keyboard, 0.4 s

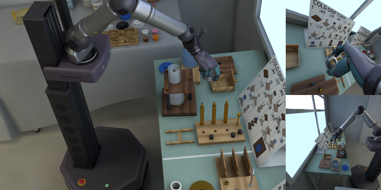R 176 1265 1319, 0 100 0, 78 0 -62, 51, tips 15 12 124, 24 78 125, 6 79 125, -10 42 56, -22 42 51. Base. Camera 1490, -7 72 69, 99 10 0

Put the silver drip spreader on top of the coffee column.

> a30 r21 w11 q16 x15
